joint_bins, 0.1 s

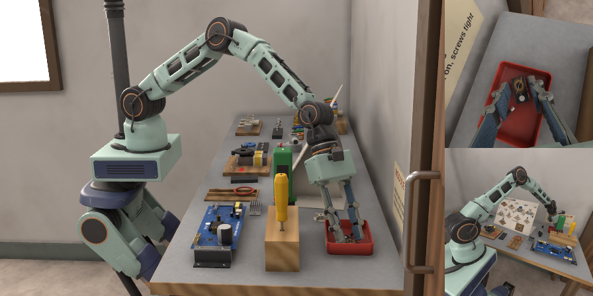R joints 19 53 -20 76 0 27 -149, 616 -430 35, 25 -43 -87, -86 -51 1, 36. Torso joints 285. Base. Camera 523 -1532 556, -16 95 -28, 99 15 -5

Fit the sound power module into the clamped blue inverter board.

128 125 128 127 127 131 128 66 128 128 128 128
